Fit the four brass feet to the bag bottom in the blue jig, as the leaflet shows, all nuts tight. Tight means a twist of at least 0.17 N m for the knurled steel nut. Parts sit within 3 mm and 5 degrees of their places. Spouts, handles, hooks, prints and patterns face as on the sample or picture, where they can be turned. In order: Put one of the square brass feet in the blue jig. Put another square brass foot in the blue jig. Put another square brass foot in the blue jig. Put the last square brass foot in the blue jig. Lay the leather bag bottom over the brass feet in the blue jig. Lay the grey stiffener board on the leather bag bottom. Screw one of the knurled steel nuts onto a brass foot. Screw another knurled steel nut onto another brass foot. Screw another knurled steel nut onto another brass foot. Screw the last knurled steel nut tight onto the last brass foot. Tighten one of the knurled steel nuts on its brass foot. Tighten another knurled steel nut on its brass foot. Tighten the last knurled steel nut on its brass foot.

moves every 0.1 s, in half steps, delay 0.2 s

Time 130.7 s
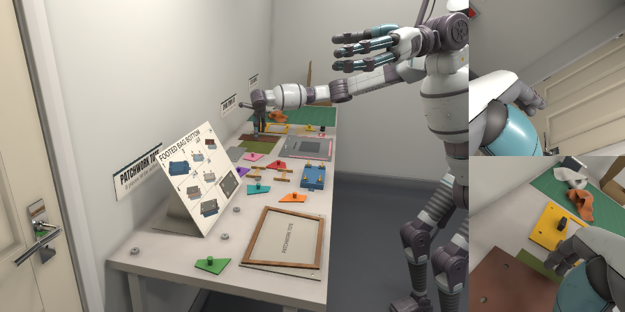C522 R536651727500600501529499596101t521497654i534618655m509619655e643586703 L554513434403509524522481596119t521514652i530370654m506370654e664607450

R500518500
hold
hold
hold
hold
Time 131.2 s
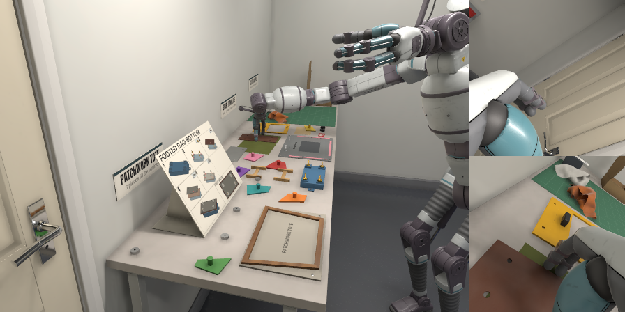C522 R536655727500600501529499596101t521497654i534618655m509619654e642588702 L554513434403509524522481596119t521514652i530370654m506370654e664607450

Rt500499500i500497500m500496500
Ri500493500m500493500
R500504500i500501500m500490500
Ri499500500m500499500
Rt500507501i500497500m500498500
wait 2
Rt500506501
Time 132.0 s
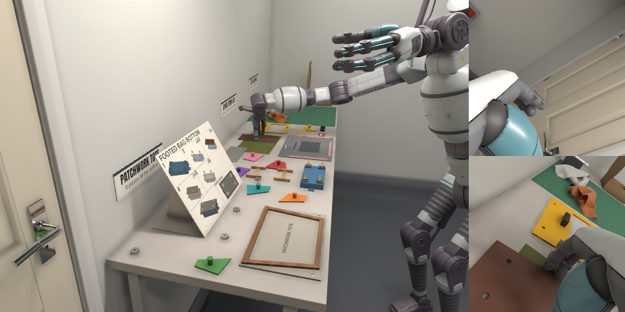C522 R536655727500600501529499596099t521496653i533616655m509615654e642588702 L554513434403509524522481596119t521514652i530370654m506370654e664607450

Rt500506501i500497501
Rt500507501i500496501m500496501
Rt500508500m500496500
Rt501508501m500496500
Rt501508501i499496500m500496500
Rt501508501i499494500m500495500
R500502500t501509500
